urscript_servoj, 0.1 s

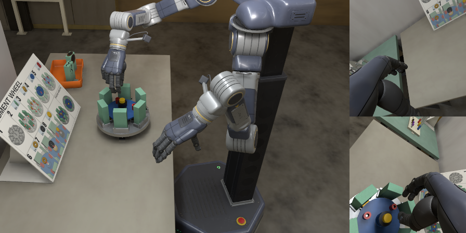R joints 31 59 -74 97 64 -71 -8, 465 0 211, 0 -1 -100, 42 91 0, 31, tips 15 24 124, 24 70 125, 7 70 125, -10 40 66, -22 39 60. L joints 75 32 -21 120 46 -115 -22, 341 420 274, 0 0 -100, -100 0 0, 96, tips 15 12 123, 21 -106 124, 4 -106 125, -13 -107 122, -28 -104 102. Torso joints 662. Base. Camera 527 1099 987, -19 -74 -64, -98 22 4
servoj([0.5389, 1.0256, -1.2941, 1.6925, 1.1245, -1.2326, -0.1476]) # right
rq_move(174) # right
set_thumb([0.015, 0.024, 0.124]) # right
set_index([0.024, 0.070, 0.125]) # right
set_middle([0.007, 0.070, 0.125]) # right
set_ring([-0.010, 0.040, 0.066]) # right
set_little([-0.022, 0.039, 0.060]) # right
servoj([1.3113, 0.5553, -0.3615, 2.0885, 0.8035, -2.0154, -0.3806]) # left
rq_move(0) # left
set_thumb([0.015, 0.012, 0.123]) # left
set_index([0.021, -0.106, 0.124]) # left
set_middle([0.004, -0.106, 0.125]) # left
set_ring([-0.013, -0.107, 0.122]) # left
set_little([-0.028, -0.104, 0.102]) # left
set_torso([0.662])
set_base([0.000, 0.000, 0.0000])

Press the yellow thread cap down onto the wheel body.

servoj([0.6437, 1.0245, -1.2796, 1.7882, 1.1654, -1.2936, -0.1658]) # right
rq_move(71) # right
set_thumb([0.015, 0.002, 0.124]) # right
set_index([0.024, 0.091, 0.125]) # right
set_middle([0.007, 0.091, 0.125]) # right
set_little([-0.021, 0.039, 0.060]) # right
servoj([1.3117, 0.5546, -0.3613, 2.0900, 0.8037, -2.0160, -0.3805]) # left
set_base([0.000, 0.000, -0.0002])
